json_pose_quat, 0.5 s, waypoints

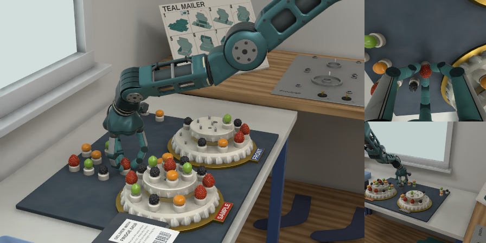R 574 209 42, 0 0 -100, -92 40 0, 24, tips 0 -20 153, 18 11 153, -17 10 154. Base. Camera -253 1100 684, 54 -74 -40, -81 -59 1
{"arm": {"position": [0.574, 0.209, 0.042], "rotation": [0.001, -0.546, 0.837, 0.001], "gripper": 0.024, "thumb": [0.000, -0.020, 0.153], "index": [0.018, 0.011, 0.153], "middle": [-0.017, 0.010, 0.154]}, "base": [0.000, 0.000, 0.000]}

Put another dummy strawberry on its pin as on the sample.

{"arm": {"position": [0.574, 0.206, 0.043], "rotation": [0.001, -0.541, 0.841, 0.002], "gripper": 0.007, "thumb": [0.000, -0.010, 0.148], "index": [0.006, 0.003, 0.147], "middle": [-0.003, 0.002, 0.146]}}
